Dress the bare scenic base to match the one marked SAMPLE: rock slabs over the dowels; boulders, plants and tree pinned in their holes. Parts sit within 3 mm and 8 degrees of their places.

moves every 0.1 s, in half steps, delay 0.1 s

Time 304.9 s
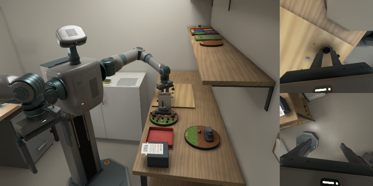C526 R415618372500600500444500417128e331546380 L541691591500600500409500458030e491601656

hold
hold
L498494500
L498492500
L500484500
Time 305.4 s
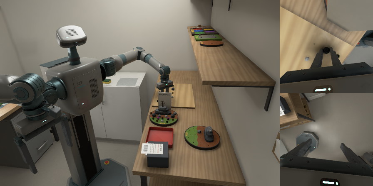C526 R415618372500600500444500417128e331546380 L541690591500600500409500458030e491601656

L502478498
L511468494
L528460487
L557460467
L581464446
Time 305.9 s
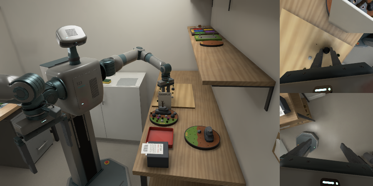C526 R415618372500600500444500417128e331546380 L544685589500600499409500458030e492601656

L597472421502502500500
Re502500498 L601480400e612488406
L592486383
L584488374500502498500
L571490367500502498500
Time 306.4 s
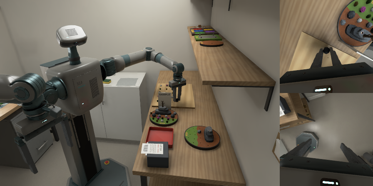C526 R416618372500600500444500417128e331546380 L564680570499600500409499459030e512600640

L562494362
L553494358500502498500
L546496355500504498500e573492370
L539496352e566492365
L533496349
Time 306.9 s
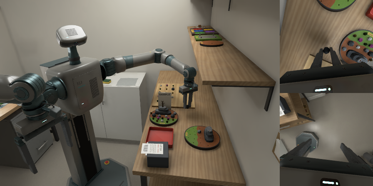C526 R415618372500600500444500417128e330546380 L577680541499600501408499461030e531598614

L529498350500502498500
L525500351
L520504356498502498500
L515510365498502498500e524512367
L511520386e515512383
